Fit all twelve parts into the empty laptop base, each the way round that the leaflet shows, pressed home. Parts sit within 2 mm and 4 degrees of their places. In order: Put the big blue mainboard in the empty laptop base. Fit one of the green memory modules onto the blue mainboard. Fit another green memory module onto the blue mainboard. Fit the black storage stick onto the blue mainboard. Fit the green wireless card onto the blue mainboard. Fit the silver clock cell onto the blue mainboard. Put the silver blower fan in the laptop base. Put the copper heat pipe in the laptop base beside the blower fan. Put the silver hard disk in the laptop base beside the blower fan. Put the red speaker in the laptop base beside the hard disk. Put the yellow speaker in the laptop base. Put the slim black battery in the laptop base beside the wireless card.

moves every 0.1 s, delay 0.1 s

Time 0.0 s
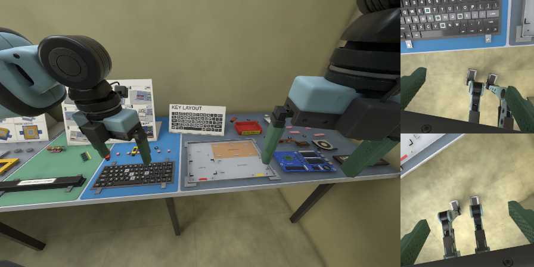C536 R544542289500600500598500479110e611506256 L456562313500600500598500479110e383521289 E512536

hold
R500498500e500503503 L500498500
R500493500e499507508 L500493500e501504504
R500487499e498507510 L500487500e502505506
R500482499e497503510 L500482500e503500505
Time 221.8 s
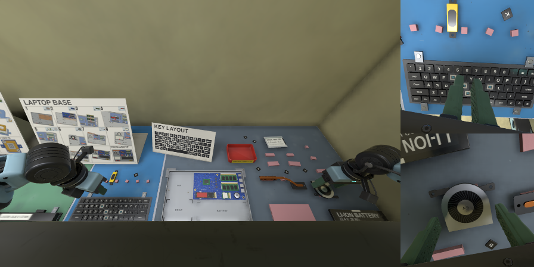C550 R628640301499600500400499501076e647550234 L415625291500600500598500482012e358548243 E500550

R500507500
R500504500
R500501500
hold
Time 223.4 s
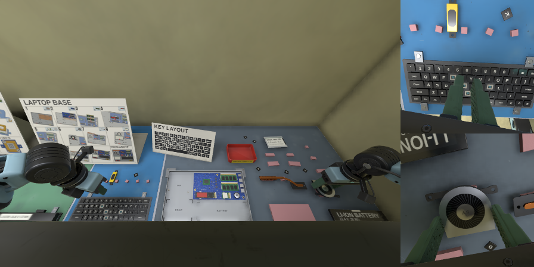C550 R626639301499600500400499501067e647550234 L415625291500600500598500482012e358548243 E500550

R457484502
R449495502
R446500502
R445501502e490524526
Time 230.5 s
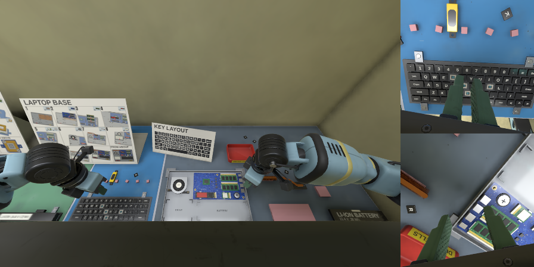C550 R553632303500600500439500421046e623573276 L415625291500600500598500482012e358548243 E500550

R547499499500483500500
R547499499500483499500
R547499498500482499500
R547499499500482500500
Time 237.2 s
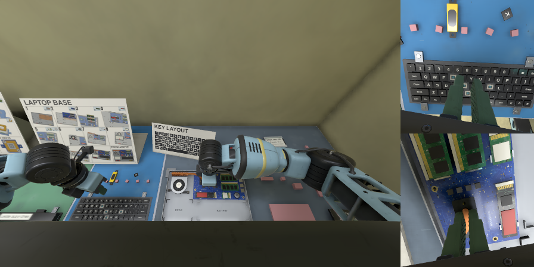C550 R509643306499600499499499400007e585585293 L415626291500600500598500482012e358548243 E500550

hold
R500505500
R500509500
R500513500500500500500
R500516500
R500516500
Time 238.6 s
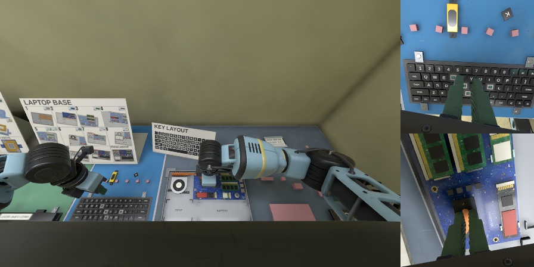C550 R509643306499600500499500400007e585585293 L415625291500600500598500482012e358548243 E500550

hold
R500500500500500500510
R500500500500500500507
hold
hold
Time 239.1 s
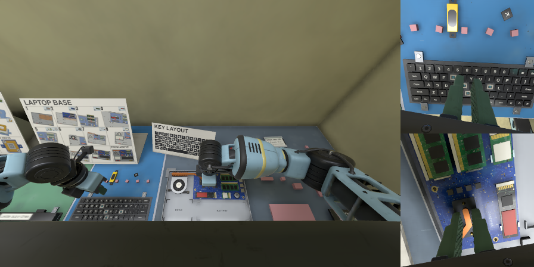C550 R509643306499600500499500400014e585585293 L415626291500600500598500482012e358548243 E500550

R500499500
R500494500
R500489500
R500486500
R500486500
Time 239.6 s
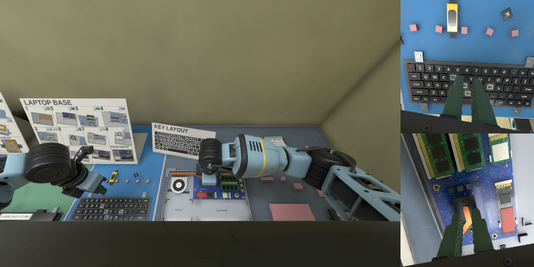C550 R509640306499600500500500400014e586584294 L415626291500600500598500482012e358548243 E500550

R500491500
hold
hold
R503495502500500500540
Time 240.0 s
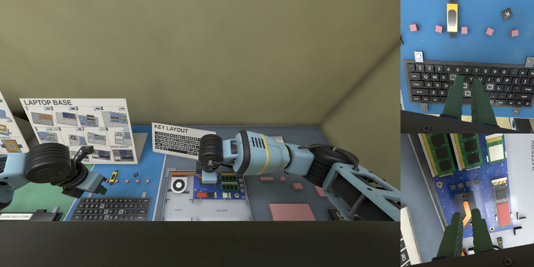C550 R509636306499600500499500400014e586582295 L415626291500600500598500482012e358548243 E500550

R508490505500500500540
R521491512500500500540
R534496519500499500540
R542499524500499500540
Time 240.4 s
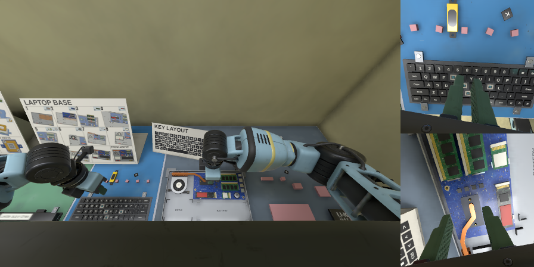C550 R514633309499600500499500400049e590580294 L415626291500600500598500482012e358548243 E500550

R545500525
R545500525500499500500
R545500526
R545500526500499499500
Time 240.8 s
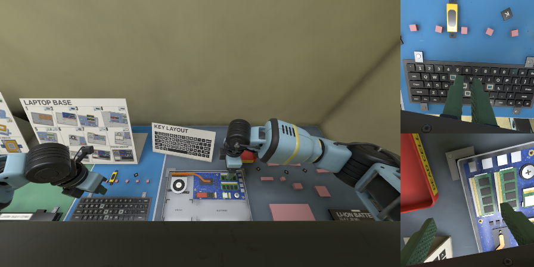C550 R532633320499600500501500400089e604575290 L415626291500600500598500482012e358548243 E500550

R544500525
R545499526500499500500
R545499526
R545500525500499500500
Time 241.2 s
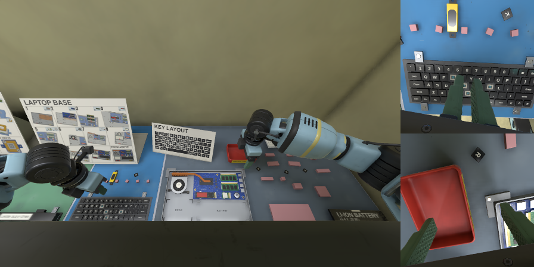C550 R555633333499600500503500400089e616570284 L415626291500600500598500482012e358548243 E500550

R545501525
R545500526500499500500
R545500526
R545500526500499499500
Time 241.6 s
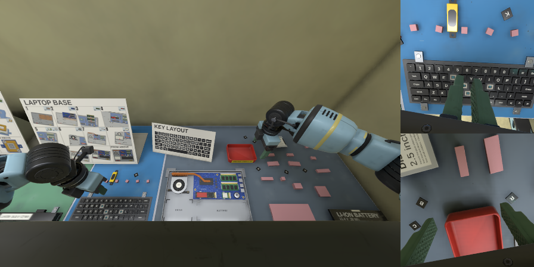C550 R572633343499600499504499400089e619568282 L415626291500600500598500482012e358548243 E500550

R544499525
R541499524501499500500
R537501521501499500500
R525505514
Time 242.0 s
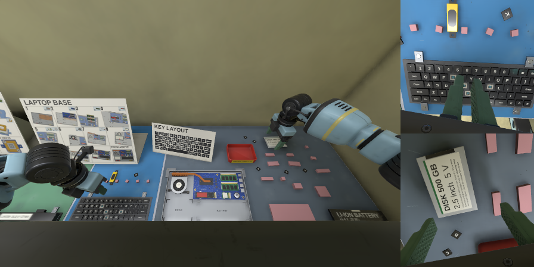C550 R592633354499600499506499400089e619566283 L415626291500600500598500482012e358548243 E500550

R513508507
R504507503
hold
hold
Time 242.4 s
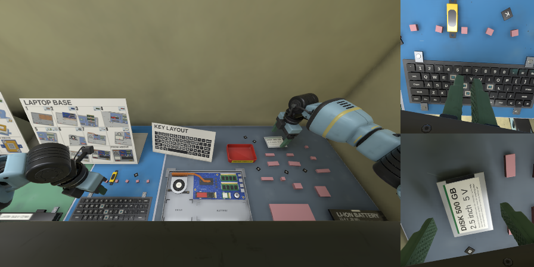C550 R599635358499600500506500400089e617566285 L415626291500600500598500482012e358548243 E500550

hold
R501507499500500500490
R501513499
R500515499
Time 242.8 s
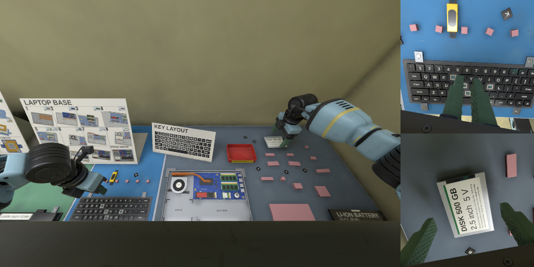C550 R599636358499600500506500400083e617567284 L415626291500600500598500482012e358548243 E500550

R500514500501500500500
R500511500
R499507500
R499504500
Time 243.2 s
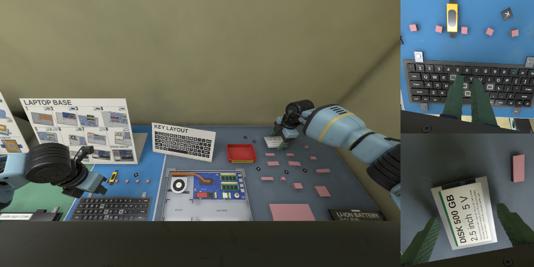C550 R599642358499600501506501400079e616569284 L415626291500600500598500482012e358548243 E500550

hold
hold
hold
R500500500500500500481
hold
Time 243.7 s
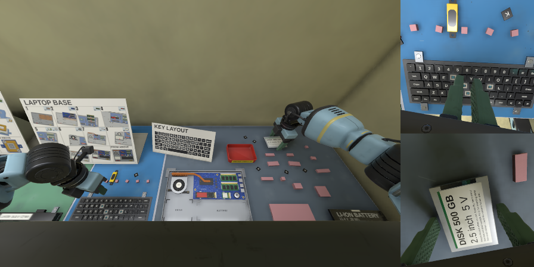C550 R599643358499600501506501400079e616569284 L415626291500600500598500482012e358548243 E500550

hold
hold
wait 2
R499492499
R496484497
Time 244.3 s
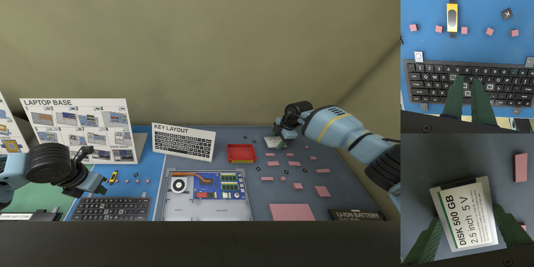C550 R599643358499600501506501400069e616569284 L415626291500600500598500482012e358548243 E500550

R488477492
R477475485e513488494
R466483478500501500500e511492494
R459495472
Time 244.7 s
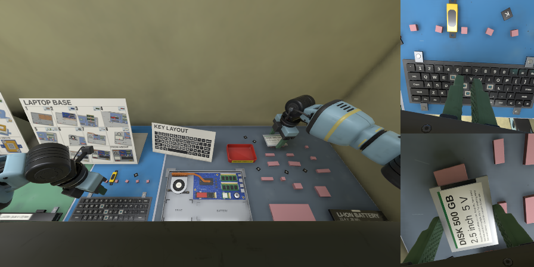C550 R592633353500600501506501400069e620565282 L415625291500600500598500482012e358548243 E500550

R456500471
R456500471
R456500471499501501500
R456500471
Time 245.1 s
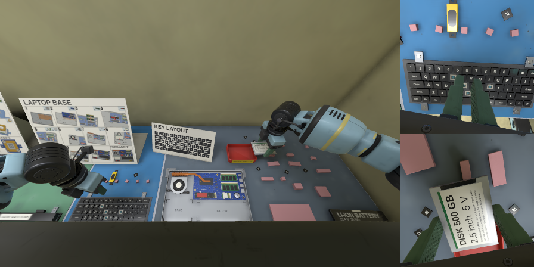C550 R572633340500600501505501400069e622566280 L415625291500600500598500482012e358548243 E500550

R455500471
R455500470
R456500470
R456500471500501500500
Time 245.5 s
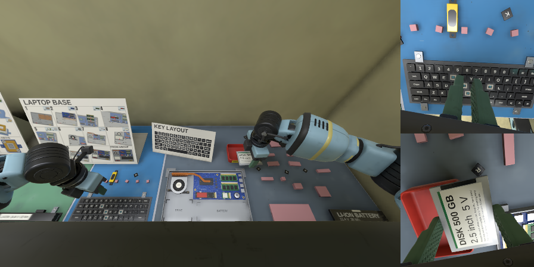C550 R553633327499600500504501400069e618570283 L415625291500600500598500482012e358548243 E500550

R456500471
R455500471e475509514
R455500471
R456499471
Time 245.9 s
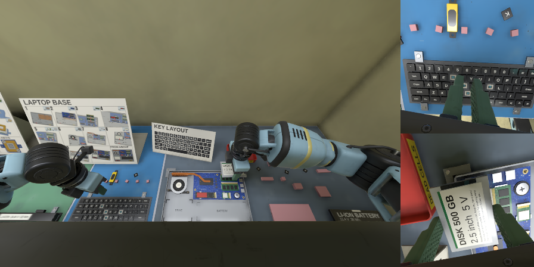C550 R533633314499600501503501400069e608574288 L415625291500600500598500482012e358548243 E500550

R456500470499501500500
R456500471
R456499471
R456499470
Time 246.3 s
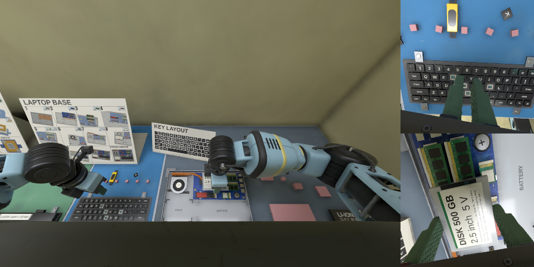C550 R514633301500600500502500400069e593580293 L415625291500600500598500482012e358548243 E500550

R456500471500501500500
R456500471
R457500471
R459502473
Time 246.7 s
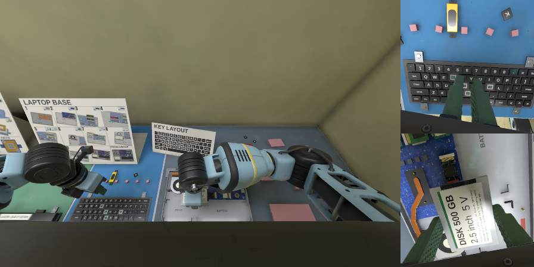C550 R494633287500600500501500400069e573585295 L415625291500600500598500482012e358548243 E500550

R468510478
R477518485
R488520492
R496517497
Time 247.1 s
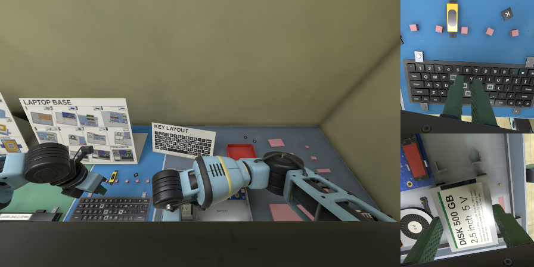C550 R481638279500600500501500400069e558589293 L415625291500600500598500482012e358548243 E500550

R499510499
hold
hold
R500502501500501500500
R500504502
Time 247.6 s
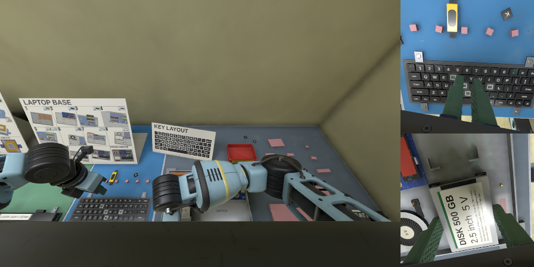C550 R481642278500600500501500400069e557591291 L415625291500600500598500482012e358548243 E500550

R501505501
R501504500
R500502500
hold
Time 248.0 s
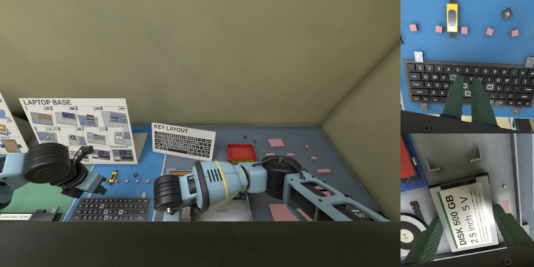C550 R481644279500600500500500400069e558591291 L415625291500600500598500482012e358548243 E500550

hold
R500501500
R500502500
R500503500
R500502500
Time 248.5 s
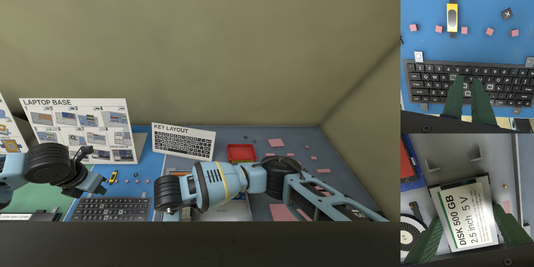C550 R481644279500600500500500400069e557592291 L415625291500600500598500482012e358548243 E500550

hold
R501500500
R501499500
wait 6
R501500500500500500510
R501500500500500500506
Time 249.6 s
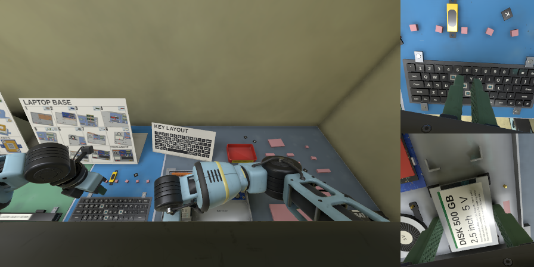C550 R481644279500600500500500400069e558592291 L415625291500600500598500482012e358548243 E500550

hold
hold
R500497500
R500491500
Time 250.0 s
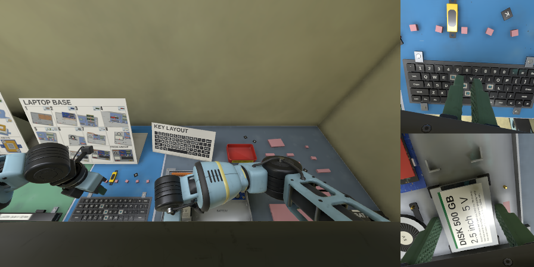C550 R481644279500600500500500400075e558592291 L415625291500600500598500482012e358548243 E500550

R500487500
R499485500
R499488500
R500494500
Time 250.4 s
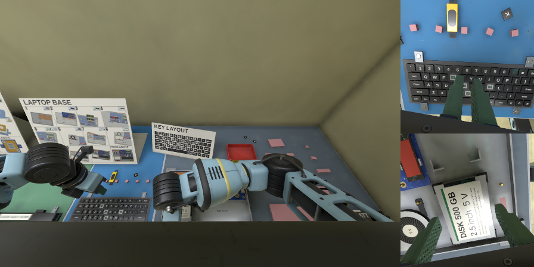C550 R481639279500600500500500400075e557590292 L415625291500600500598500482012e358548243 E500550

hold
hold
hold
R503493500 L495501503500504500540
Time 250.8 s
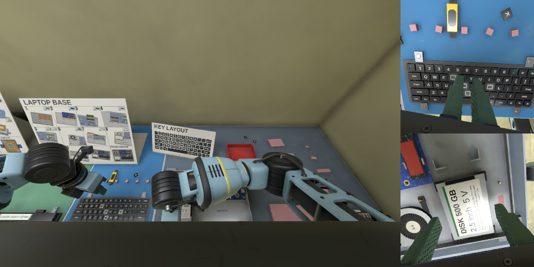C550 R481638279500600500500500400075e557589293 L415625291500600500598500482012e358548243 E500550

R508487501 L488502506500509500540
R523486503 L479504510500516500540
R539489504 L470506513499522500540
R549492504 L464507517499527500540
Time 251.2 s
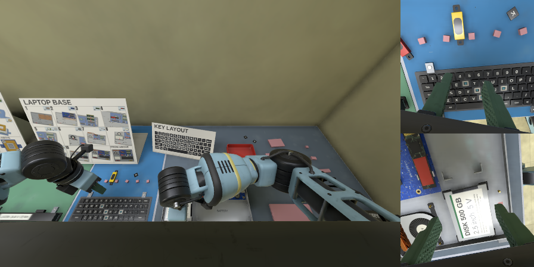C550 R489633280500600500500500400075e562588294 L408627294500600500593500464049e357548241 E500550

R552494505 L461508519500530499540
R553495505 L459508519500531499529
R553496505 L459508518501531500500
R553496505 L463509517501529500500
